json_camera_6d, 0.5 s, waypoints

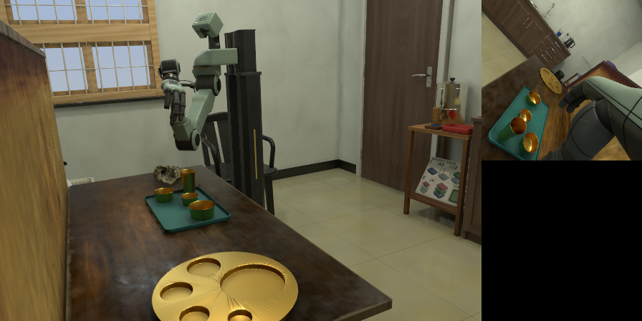R -247 -156 1394, -8 99 -9, 34 -6 -94, 92, tips 20 0 149, 30 112 150, 8 112 150, -14 48 80. Base. Camera 1185, -5 -97 -25
{"arm": {"position": [-0.247, -0.156, 1.394], "rotation": [0.936, 0.102, 0.336, 0.343, -0.059, -0.938], "gripper": 0.092, "thumb": [0.020, 0.000, 0.149], "index": [0.030, 0.112, 0.150], "middle": [0.008, 0.112, 0.150], "ring": [-0.014, 0.048, 0.080]}, "base": [0.000, 0.000, 0.000]}

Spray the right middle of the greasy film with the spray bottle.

{"arm": {"position": [-0.349, -0.156, 1.461], "rotation": [0.919, 0.361, 0.157, 0.188, -0.051, -0.981], "gripper": 0.092, "thumb": [0.020, 0.000, 0.148], "index": [0.031, 0.112, 0.149], "middle": [0.008, 0.112, 0.150], "ring": [-0.013, 0.048, 0.080]}, "base": [0.000, 0.000, 0.000]}
